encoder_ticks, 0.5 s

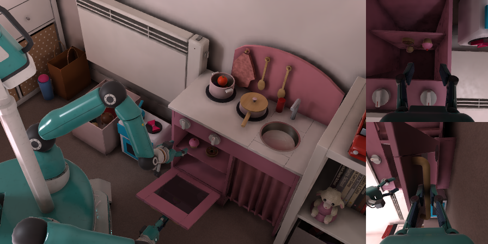R joints 17 98 96 -58 -83 63, 504 12 153, 71 71 0, 1 0 -100, 13. L joints -14 53 113 -111 69 153, 582 218 348, 61 61 -50, -71 71 0, 60. Torso joints 6. Camera 373 -817 1625, 15 67 -73, 98 -18 3
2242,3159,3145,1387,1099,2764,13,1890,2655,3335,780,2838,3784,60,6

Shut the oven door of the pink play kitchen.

2158,3059,3244,1468,1086,2781,0,1845,2506,3383,862,2821,3677,71,6
